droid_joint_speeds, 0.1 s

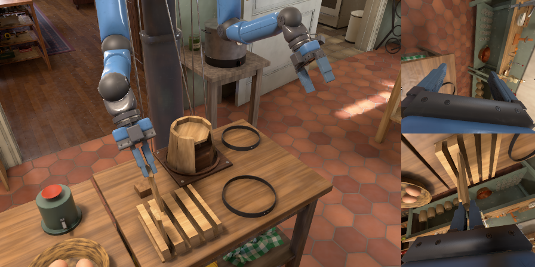R joints 12 13 87 17 -63 -14, 650 -272 199, 63 14 -76, -5 99 14, 12. L joints 10 -2 118 0 -71 -100, 558 302 282, 70 12 -71, 72 -5 70, 94. Torso joints 831. Base. Camera 1266 -387 743, -76 31 -58, 39 92 -1

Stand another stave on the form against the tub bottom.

[-0.66, -0.34, 0.45, -0.83, 0.06, 1.29, 1.00, -0.02, 0.00, 0.01, -0.02, 0.00, 0.01, 0.00, 0.000, 0.000, 0.000, 0.00]
